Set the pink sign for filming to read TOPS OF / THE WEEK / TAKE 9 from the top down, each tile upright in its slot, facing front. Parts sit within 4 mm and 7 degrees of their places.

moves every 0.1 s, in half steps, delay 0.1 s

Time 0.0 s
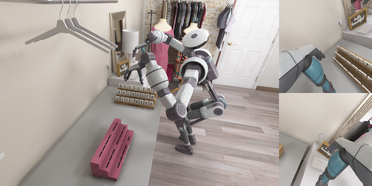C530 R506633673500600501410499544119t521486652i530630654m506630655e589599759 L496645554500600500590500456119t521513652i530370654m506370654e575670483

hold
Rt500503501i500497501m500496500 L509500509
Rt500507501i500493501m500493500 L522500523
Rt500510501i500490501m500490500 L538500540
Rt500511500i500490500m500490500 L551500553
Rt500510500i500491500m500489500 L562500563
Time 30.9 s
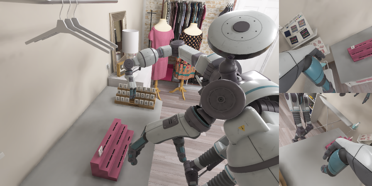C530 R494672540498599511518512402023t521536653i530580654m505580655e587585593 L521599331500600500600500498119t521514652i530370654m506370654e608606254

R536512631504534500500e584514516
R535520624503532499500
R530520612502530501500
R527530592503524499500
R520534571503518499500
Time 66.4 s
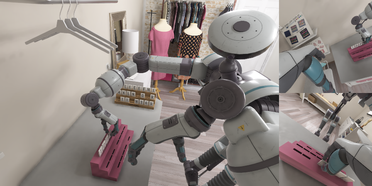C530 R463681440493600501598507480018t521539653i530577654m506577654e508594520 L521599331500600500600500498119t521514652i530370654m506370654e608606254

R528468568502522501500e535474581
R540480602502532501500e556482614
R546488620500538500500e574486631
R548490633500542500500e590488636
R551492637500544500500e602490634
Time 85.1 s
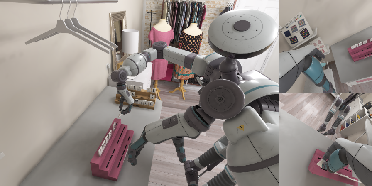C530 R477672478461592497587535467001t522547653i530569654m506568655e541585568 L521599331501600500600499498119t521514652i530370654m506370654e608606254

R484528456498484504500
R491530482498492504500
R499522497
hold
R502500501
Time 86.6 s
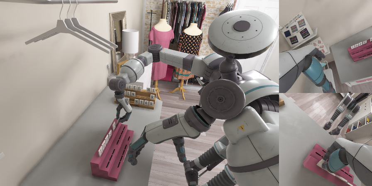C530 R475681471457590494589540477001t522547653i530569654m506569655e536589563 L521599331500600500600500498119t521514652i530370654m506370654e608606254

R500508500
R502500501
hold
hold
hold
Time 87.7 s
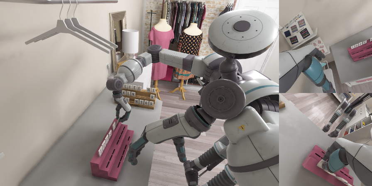C530 R475680472466594492592531478001t521547653i530568654m506569655e534590561 L521599331500600500600500498119t521514652i530370654m506370654e608606254

R485502508499496475500
R479504502503496472500e458506451
R476510494511498474500
R480516487520500479500
R485520485520500488500
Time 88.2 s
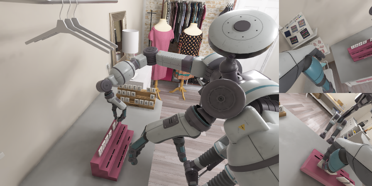C530 R471681471490599495598509482001t521547653i530568654m506569655e524592549 L521599331501600500600499498119t521514652i530370654m506370654e608606254

R489520490516500495500
hold
R500506500504500500500
R499504502
hold
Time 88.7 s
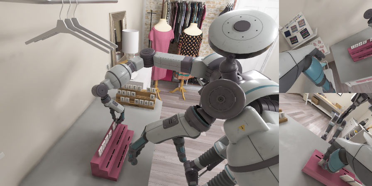C530 R470684470492600503598508482001t521547653i530568654m506568654e520593544 L521599331500600500600500498119t521514652i530370654m506370654e608606254

R497504501500500500500t502510497i500494498m500496499
R497504501t501503499i500498499m500499499
R496504503t500499500i500501500m500501500
hold
Ri500501500m500501500
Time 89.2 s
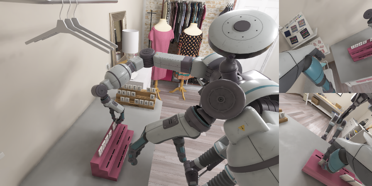C530 R470684470493600503598508482004t522545653i530570654m505569654e520593543 L521599331500600500600500498119t521514652i530370654m506370654e608606254

Rt500499500i500501500m500501500
R500498500t500497500i500503500m500503500
R500496500t500493500i500507500m500507500
R500492500t500491500i500509500m500509500
R503478499t500494500
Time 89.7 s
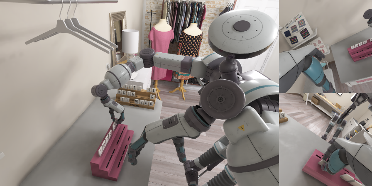C530 R469683471492600503598508482014t522540653i530575654m505575654e520593543 L521599331500600500600500498119t521514652i530370654m506370654e608606254

R504462505500502500500e504476509
R507458530500514500500
R507464564500528500500
R509476599499542502500e563488582
R510484620499550502500e580488593
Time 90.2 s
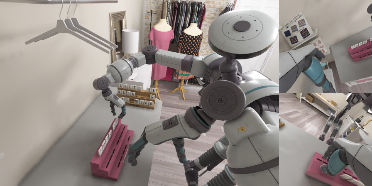C530 R471675479493600504595508469023t521536653i530580654m505580655e525589550 L521599330500600500600500498119t521514652i530370654m506370654e608606254

R512490634499556502500e592494597
R513496637500560500500e595498590
R513498640502560501500e597500582
R513498640502560501500e599498574
R513502640502560501500e598502567
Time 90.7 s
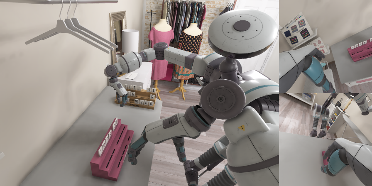C530 R474673514494599508567510427023t521536653i530580654m505580655e548587573 L521599331500600500600500498119t521514652i530370654m506370654e608606254

R512502639502560501500e594506558
R512504639502560501500e592504549
R512506639502560501500e584502541
R512520639504558502500e581508535
R512534634504556502500e567510528
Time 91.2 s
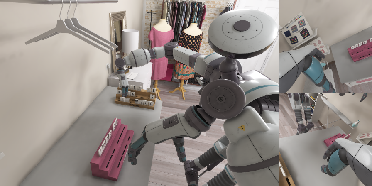C530 R477674550499599511520511403023t521536653i530580654m505580655e571588587 L521599331500600500600500498119t521514652i530370654m506370654e608606254

R510550620502550501500e549512519
R508562598502544501500e530514511
R505574568502530501500
R503574542504518502500
R502564519502508501500
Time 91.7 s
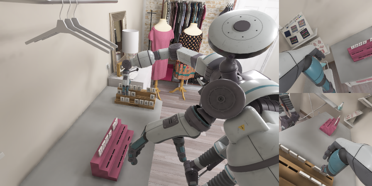C530 R480689575503599512482512402023t521536653i530580654m505580655e582591591 L521599331500600500600500498119t521514652i530370654m506370654e608606254

R499546506
R498524499
hold
R500500500
hold
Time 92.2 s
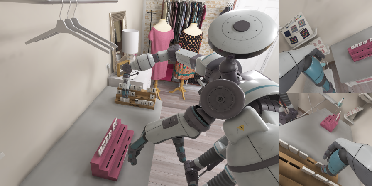C530 R480697577503599513480513403023t522536653i530580654m505580655e581595591 L521599331500600500600500498119t521514652i530370654m506370654e608606254

R500502500t500503500i500499500m500498500
R503512499502500501500t500506500i500496500m500495500
R504524500t500506500m500495500
R504532502t500505500i500496500m500495500
R500532504t500505500i500496500m500495500
R500524504t500505500i500496500m500495500
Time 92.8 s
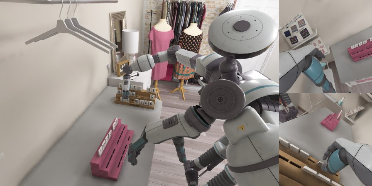C530 R480702577503599514480514403013t522542653i530576654m505574655e580596590 L521599331500600500600500498119t521514652i530370654m506370654e608606254

R501514503t500505500i500495500m500494500e496498498
R502506501t500505500i500495500m500494500
R500502500t500500499i500495500m500500499
Ri500495500
Rt500508498i500498499m501496499
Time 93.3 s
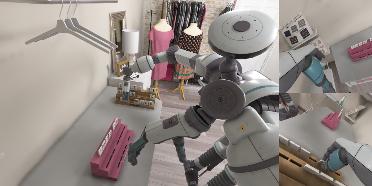C530 R480705578503599514480514403004t522545654i530569655m505570655e579597590 L521599331500600500600500498119t521514652i530370654m506370654e608606254

Rt501515496i500496497m501493498
Rt501519495i499493497m501493498
Rt501517495i499491497m500493497
Rt501515495
R500500500m500492497
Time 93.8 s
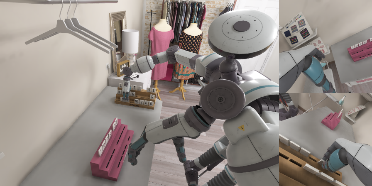C530 R480705578503599513480514403001t521548654i529569655m505569655e579597590 L521599331500600500600500498119t521514652i530370654m506370654e608606254

R500494500
R500488500
R498482499
R499476497
R499466497
R500456496
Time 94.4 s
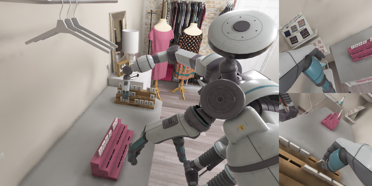C530 R480702577503599513480514403001t521548654i529569655m505569656e580596590 L521599331501600500600499498119t521514652i530370654m506370654e608606254

R500440491
R500424482500496500500e519474507
R500410462502490501500e517468506
R496402437502484501500
R496408408504478500500
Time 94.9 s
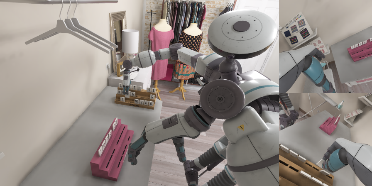C530 R480685573501599514483514403001t522548654i529570655m505568655e585590592 L521599331501600500600499498119t521514652i530370654m506370654e608606254

R496424390504474500500
R495442374505470503500
R495456367505468503500e458480485
R493468361504466502500e441482479
R494474359503466504500e437480474
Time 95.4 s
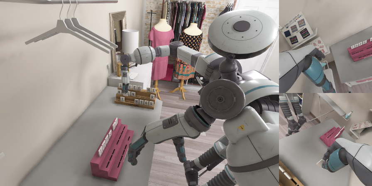C530 R479667545495598519506519402001t522548654i529570655m505568655e580586591 L521599331501600500600499498119t521514652i530370654m506370654e608606254

R496486359503464504500
R492484359503464506500m501492496
R496502359503466504500e418494458
R494498359502466505500e418490453
R494498359502466505500e412488443
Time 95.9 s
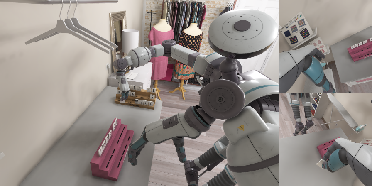C530 R477663509485597520535524409001t522548654i529570655m505568655e562583582 L521599331501600500600499498119t521514652i530370654m506370654e608606254

R494500359502466505500e414490440
R495500360502464505500e413492433
R495502360501464507500e414498426
R494500359501466507500e414494418
R495504362501466507500e417496412
